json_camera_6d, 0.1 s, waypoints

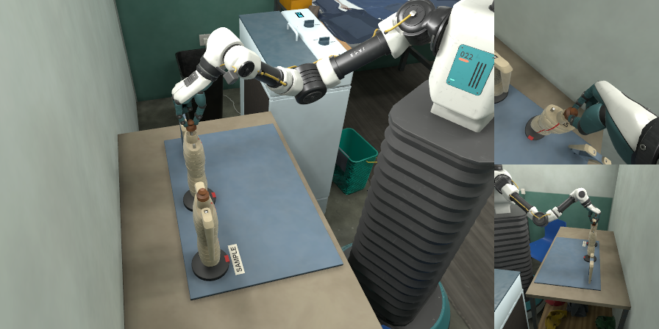R -153 -116 1091, -3 73 68, -93 22 -28, 4, tips 16 34 124, 16 60 125, 7 45 63, -10 43 56, -22 42 51. Base. Camera 979, 0 -73 -68
{"arm": {"position": [-0.153, -0.116, 1.091], "rotation": [0.356, 0.644, -0.677, -0.934, 0.219, -0.282], "gripper": 0.004, "thumb": [0.016, 0.034, 0.124], "index": [0.016, 0.060, 0.125], "middle": [0.007, 0.045, 0.063], "ring": [-0.010, 0.043, 0.056], "little": [-0.022, 0.042, 0.051]}, "base": [0.000, 0.000, 0.000]}

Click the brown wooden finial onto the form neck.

{"arm": {"position": [-0.152, -0.110, 1.096], "rotation": [0.357, 0.646, -0.675, -0.933, 0.205, -0.297], "gripper": 0.000, "thumb": [0.021, 0.066, 0.109], "index": [0.022, 0.027, 0.108], "middle": [0.007, 0.046, 0.063], "ring": [-0.011, 0.042, 0.056], "little": [-0.021, 0.041, 0.051]}, "base": [0.000, -0.001, 0.000]}
